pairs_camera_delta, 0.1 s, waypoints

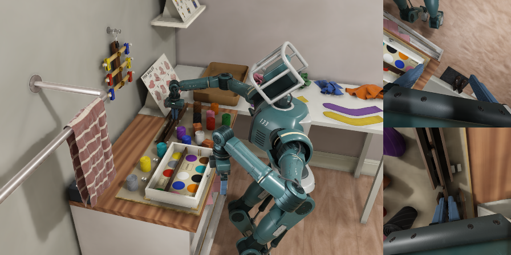R -102 -66 2230, 0 84 54, -96 -15 23, 8. L 110 203 1385, 0 84 55, 9 54 -83, 110. Base. Camera 1210, 0 -84 -54

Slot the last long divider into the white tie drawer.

R: position x=+0 y=+5 z=+3 rotation rx=+0.6 ry=-0.5 rz=+0.0 grip=+1 | L: position x=-1 y=+0 z=+0 rotation rx=-0.4 ry=-0.3 rz=+0.4 | base forward=+0 left=+0 turn_left=+0.0
